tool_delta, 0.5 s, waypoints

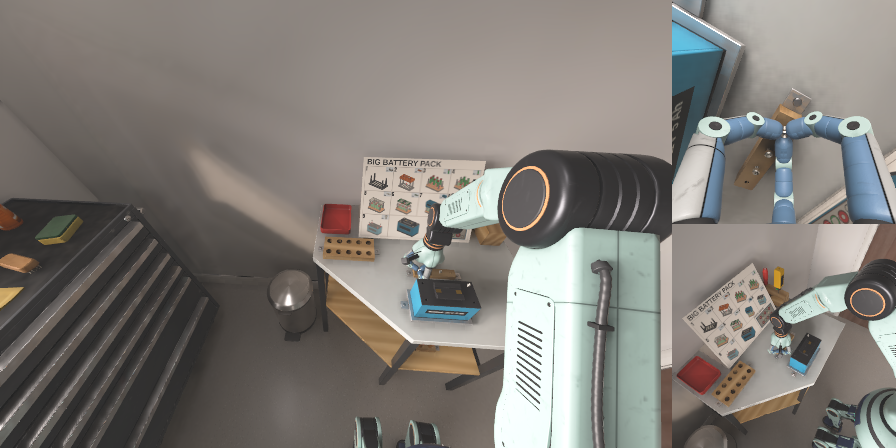R 279 662 413, -1 100 0, 7 0 100, 6, tips 0 -10 132, 10 5 132, -10 5 132. Base. Camera 681, 0 72 69, 100 0 0

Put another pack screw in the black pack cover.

R506482427500500497497t500501499i499499499m501499500
